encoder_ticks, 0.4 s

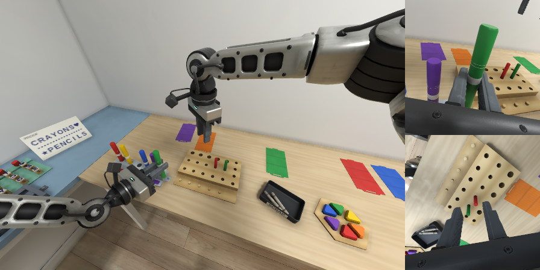R joints 109 4 -107 76 -68 81 -56, 460 31 232, 0 -1 -100, 83 56 0, 32. L joints 66 71 -120 127 -68 -46 -51, 409 172 130, 85 -51 -14, -52 -86 0, 17. Torso joints 433. Base. Head 5 40. Camera 125 7 515, 76 6 -64, 8 -100 0
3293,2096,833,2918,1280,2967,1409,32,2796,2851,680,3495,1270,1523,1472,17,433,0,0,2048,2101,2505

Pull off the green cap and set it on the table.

3293,2096,834,2918,1281,2968,1408,32,2840,2665,705,3417,1354,1579,1440,0,432,0,0,2048,2101,2505
